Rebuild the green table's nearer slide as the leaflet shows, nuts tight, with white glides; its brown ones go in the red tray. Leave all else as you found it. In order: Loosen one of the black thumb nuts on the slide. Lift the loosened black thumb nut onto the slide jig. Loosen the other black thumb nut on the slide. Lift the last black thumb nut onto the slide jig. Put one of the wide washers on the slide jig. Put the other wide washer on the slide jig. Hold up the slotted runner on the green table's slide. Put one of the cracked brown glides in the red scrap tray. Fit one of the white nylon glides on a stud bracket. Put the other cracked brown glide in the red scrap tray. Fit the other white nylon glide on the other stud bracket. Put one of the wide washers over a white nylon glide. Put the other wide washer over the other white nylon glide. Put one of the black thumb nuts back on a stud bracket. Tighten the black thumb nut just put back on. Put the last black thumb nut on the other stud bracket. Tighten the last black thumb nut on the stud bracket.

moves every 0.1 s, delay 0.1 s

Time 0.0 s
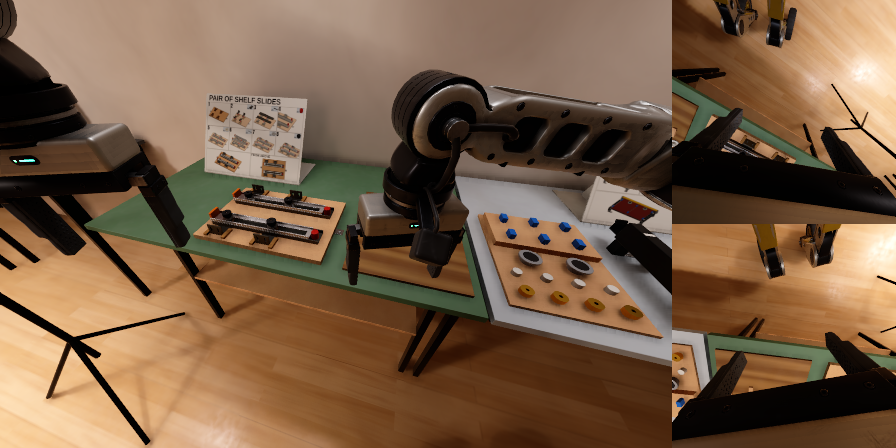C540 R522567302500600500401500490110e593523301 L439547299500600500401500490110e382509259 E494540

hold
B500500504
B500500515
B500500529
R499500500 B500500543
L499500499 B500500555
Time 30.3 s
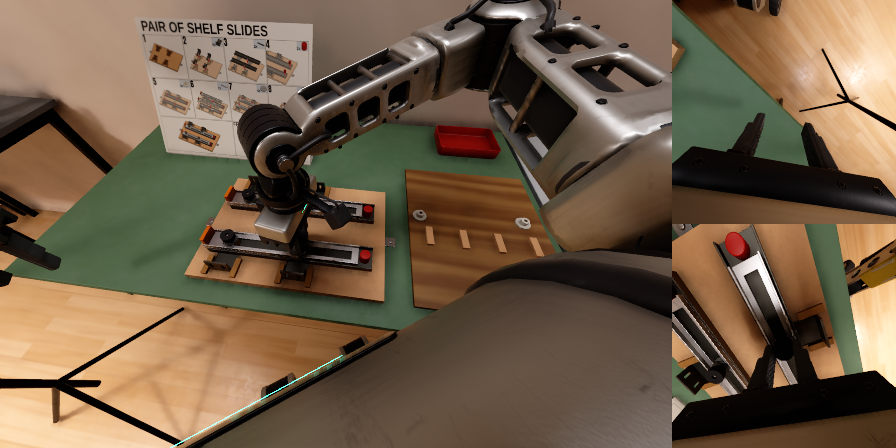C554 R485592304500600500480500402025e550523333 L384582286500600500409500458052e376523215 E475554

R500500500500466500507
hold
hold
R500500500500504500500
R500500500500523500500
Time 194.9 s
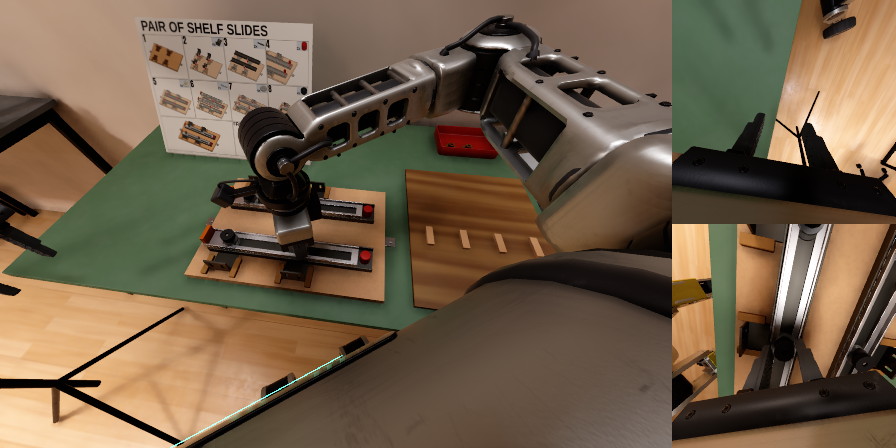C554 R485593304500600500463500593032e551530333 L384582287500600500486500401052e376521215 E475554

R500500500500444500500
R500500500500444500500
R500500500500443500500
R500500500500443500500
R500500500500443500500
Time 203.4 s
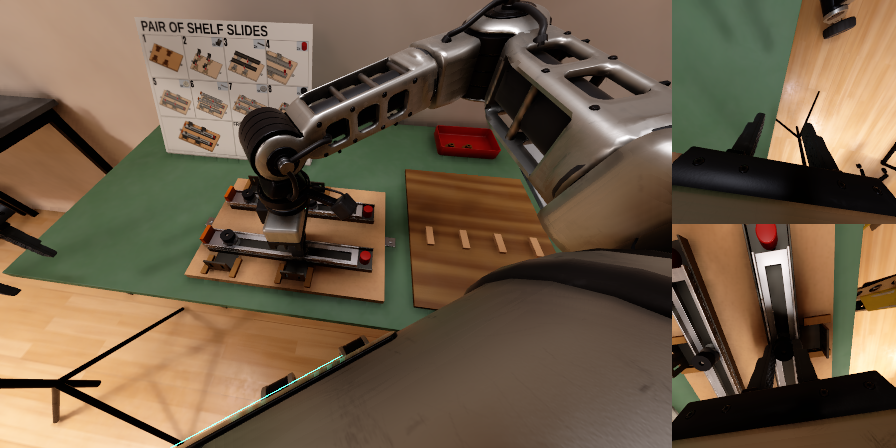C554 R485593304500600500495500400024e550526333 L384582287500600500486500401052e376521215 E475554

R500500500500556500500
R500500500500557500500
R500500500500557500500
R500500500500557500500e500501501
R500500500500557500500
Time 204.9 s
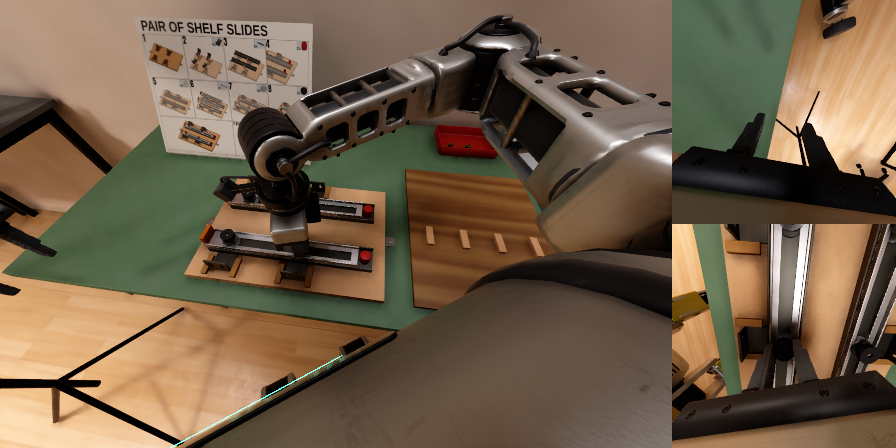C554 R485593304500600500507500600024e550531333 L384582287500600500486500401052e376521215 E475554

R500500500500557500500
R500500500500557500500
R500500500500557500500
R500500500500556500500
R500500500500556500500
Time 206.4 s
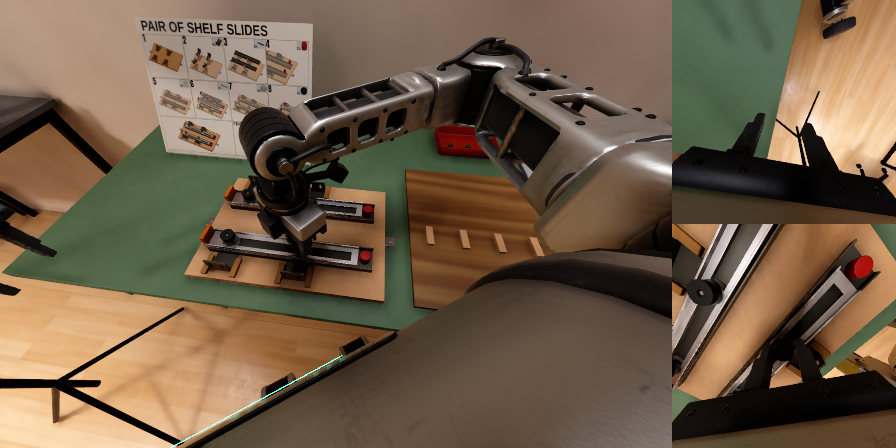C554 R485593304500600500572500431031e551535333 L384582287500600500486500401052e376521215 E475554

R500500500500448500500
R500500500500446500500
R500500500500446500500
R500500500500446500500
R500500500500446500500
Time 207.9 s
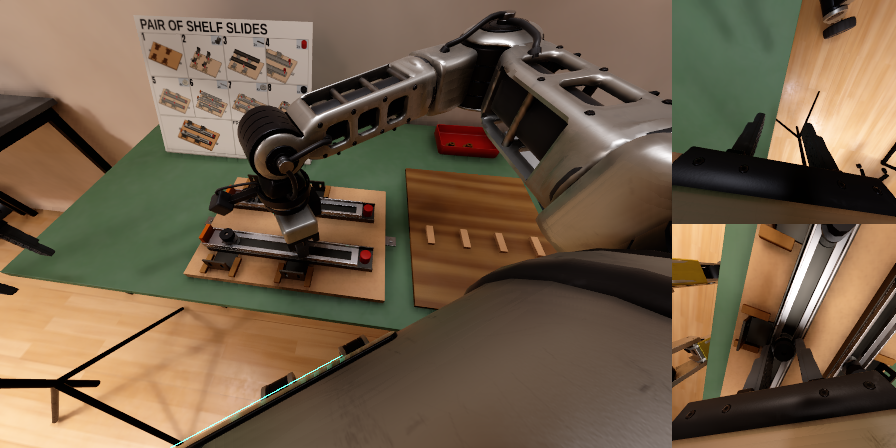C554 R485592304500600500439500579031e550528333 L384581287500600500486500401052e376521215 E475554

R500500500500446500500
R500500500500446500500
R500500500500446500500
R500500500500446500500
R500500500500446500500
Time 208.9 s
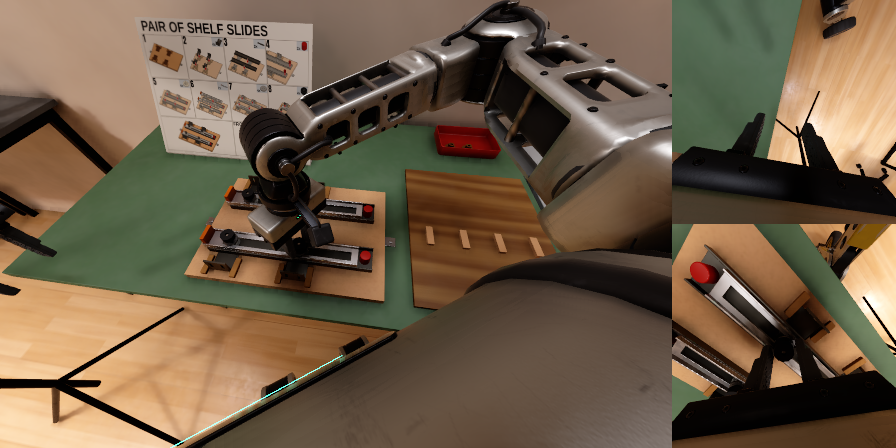C554 R485593304500600500444500417031e550527333 L384582287500600500486500401052e376521215 E475554

hold
hold
R500500500500500500483
hold
hold
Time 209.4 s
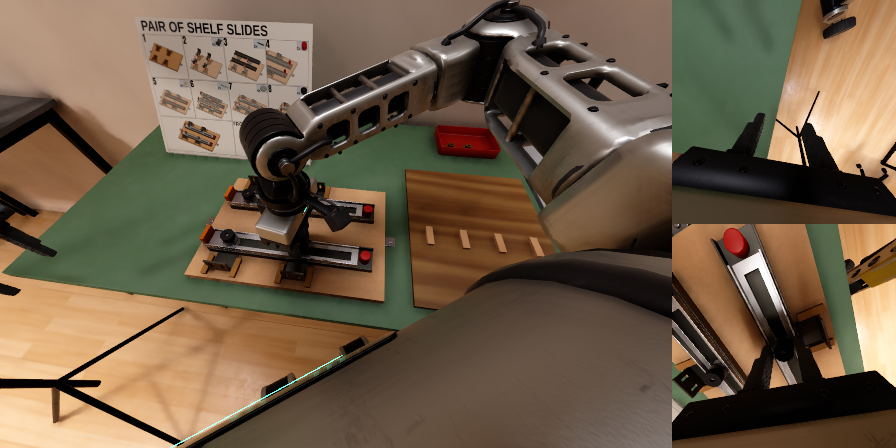C554 R485593304500600500470500405024e550527333 L384582287500600500486500401052e376521215 E475554

hold
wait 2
R500500500500522500500
R500500500500544500500
R500500500500553500500e500498500
R500500500500554500500
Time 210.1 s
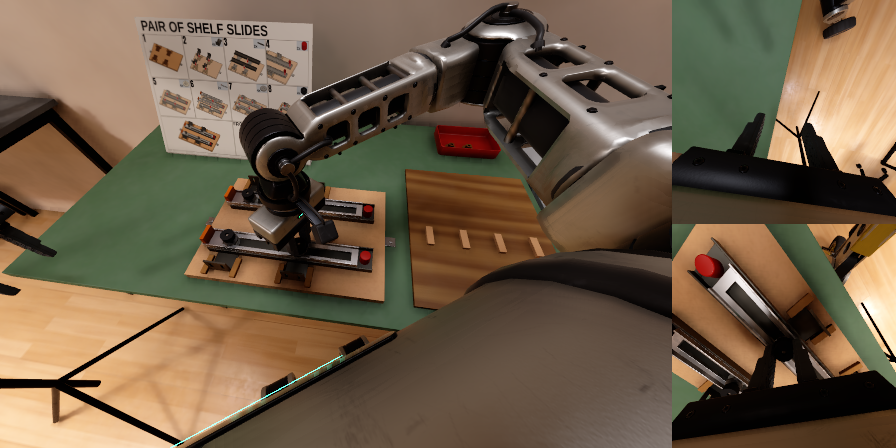C554 R485593304500600500434500425024e550527333 L384582287500600500486500401052e376521215 E475554

R500500500500554500500
R500500500500554500500
R500500500500554500500
R500500500499555500500
R500500500499555500500
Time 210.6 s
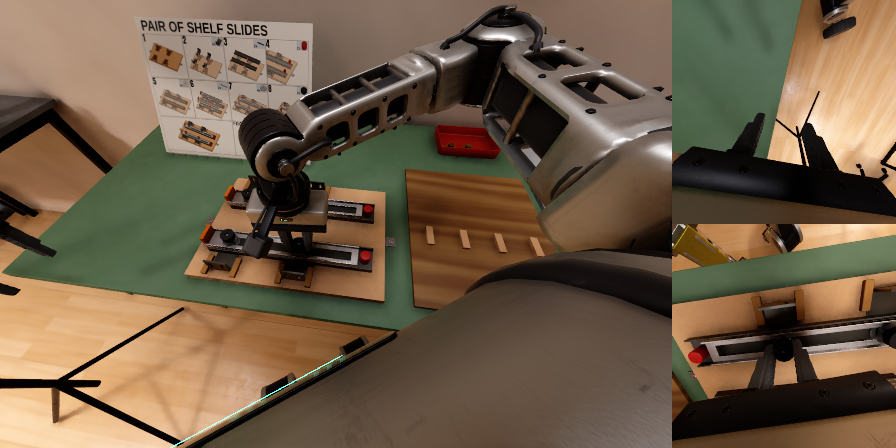C554 R485593304500600500401500514024e550528333 L384582287500600500486500401052e376521215 E475554

R500500500500554500500
R500500500500554500500e499498500
R500500500500554500500
R500500500500554500500
R500500500500554500500
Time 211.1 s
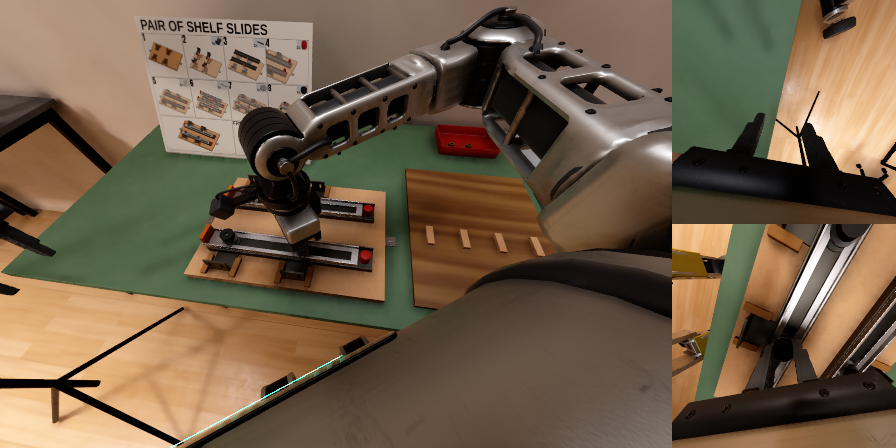C554 R485593304500600500458500591024e550528333 L384582287500600500486500401052e376521215 E475554

R500500500500554500500
R500500500500554500500
R500500500500555500500
R500500500500555500500
R500500500500554500500e500500500
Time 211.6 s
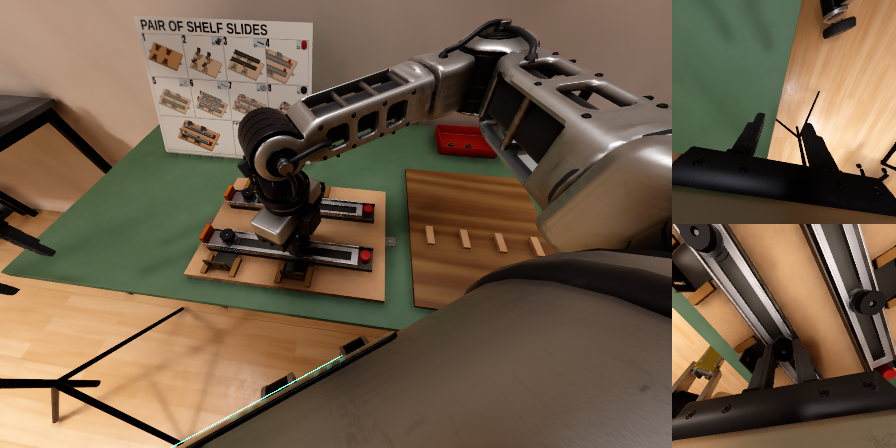C554 R485593304500600500562500578024e551531333 L384582287500600500486500401052e376521215 E475554

R500500500500554500500
R500500500500554500500
R500500500500554500500
R500500500500555500500
R500500500500555500500
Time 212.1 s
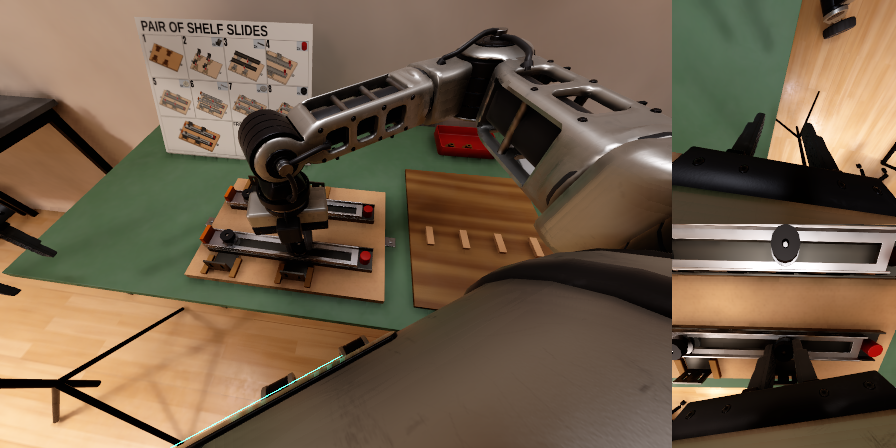C554 R485593304500600500600500501024e551533333 L384582286500600500486500401052e376521215 E475554

R500500500500555500500
R500500500500552500500e500500500
R500500500500535500500
hold
hold
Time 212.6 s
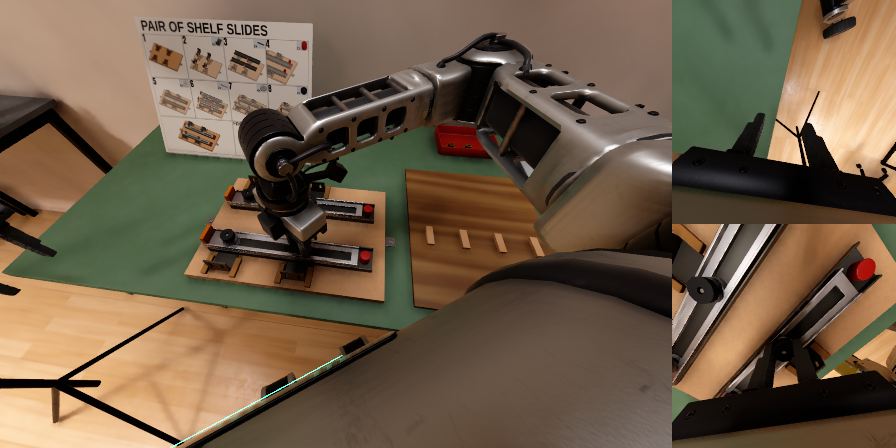C554 R485593304500600500572500430025e551534333 L384582287500600500486500401052e376521215 E475554

hold
R500500500500501500511
hold
hold
hold
R500496500
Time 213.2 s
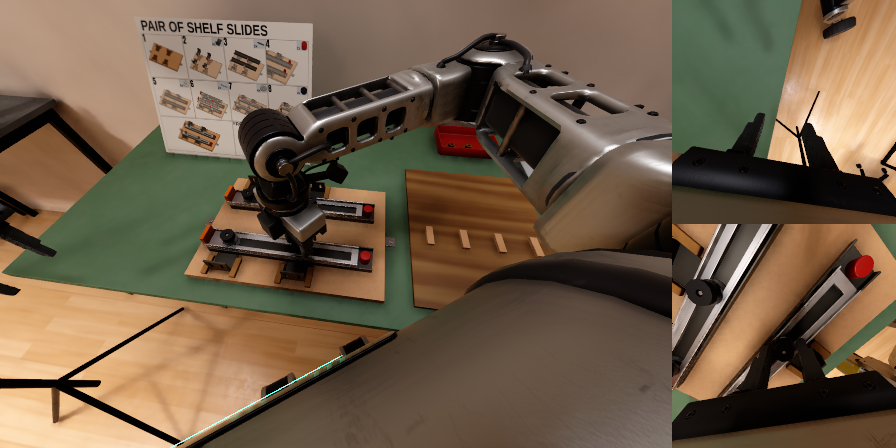C554 R485593304500600500571500429035e551534333 L384582287500600500486500401052e376521215 E475554

R500489500
R501482499500496501515
R503478498500490500500
R506473496500485500500
R509466494500484500500
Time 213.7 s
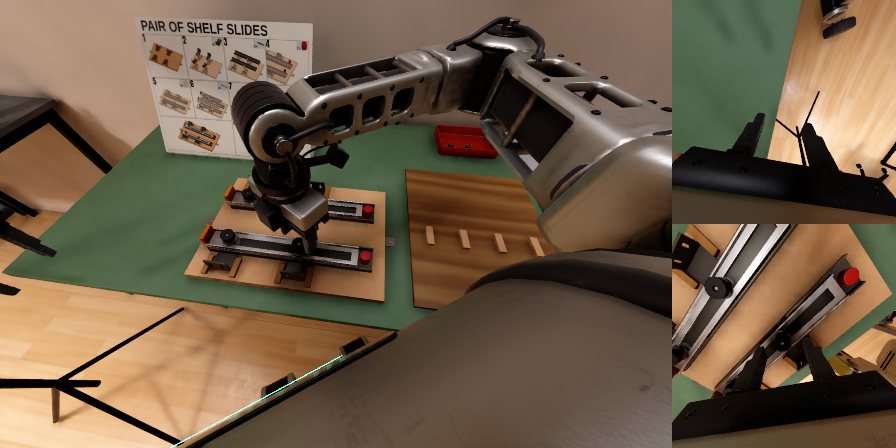C554 R486583303500600500579500439050e552529333 L384582287500600500486500401052e376521215 E475554

R511462492500484500500
R512462492500484500500
R511466492500483500500
R510471494500483499500
R507479495500487499500
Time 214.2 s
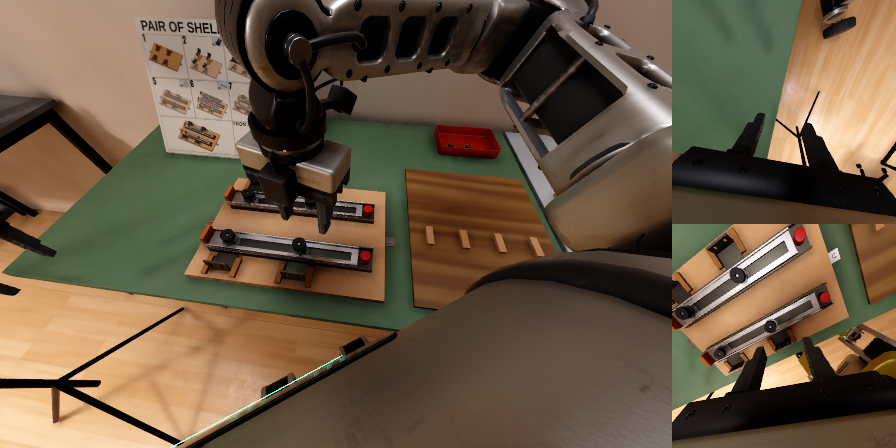C554 R491566300499600500593501463050e555521333 L384582287500600500486500401052e376521215 E475554

R504487497500493500500
R502494499
R501498500
hold
hold
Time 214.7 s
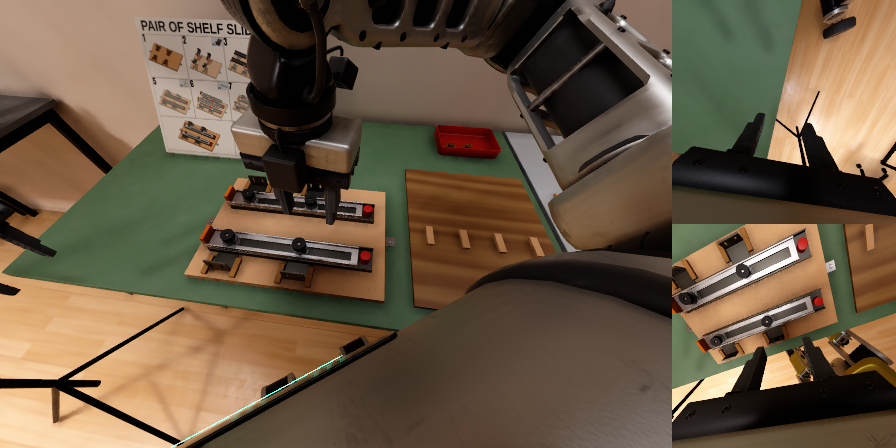C554 R493561298500600500596500472050e556518332 L384582287500600500486500401052e376521215 E475554

hold
hold
hold
hold
hold
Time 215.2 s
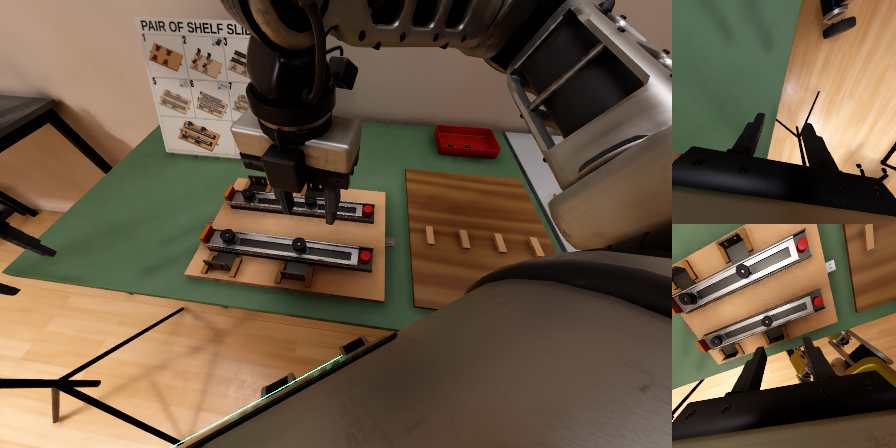C554 R493561299500600500596500472050e556518332 L384582287500600500486500401052e376521215 E475554

done
